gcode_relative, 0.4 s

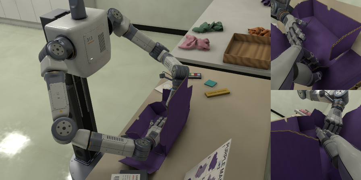R 495 -91 11, -11 51 -85, 6 86 51, 30, tips 56 104 74, 27 144 97, 4 153 102, -18 145 97, -39 121 88. L 519 72 50, 14 14 -98, 6 99 15, 10, tips 15 -35 124, 21 -59 125, 4 -61 125, -12 -60 122, -28 -62 109. Base. Camera 946 -924 964, -45 68 -57, 86 51 -7

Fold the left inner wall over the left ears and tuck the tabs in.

T1 G91 G1 X0.0 Y0.0 Z0.0 A0.0 B0.0 C0.0 S29.5
T2 G91 G1 X0.0 Y0.0 Z0.0 A0.0 B0.0 C0.0 S10.5
T2 M100 (thumb) -0.2 2.4 0.6
T2 M100 (index) -0.1 -2.3 -0.2
T2 M100 (middle) 0.0 6.0 0.1
T2 M100 (ring) 0.0 5.2 0.1
T2 M100 (little) -0.2 5.3 0.1
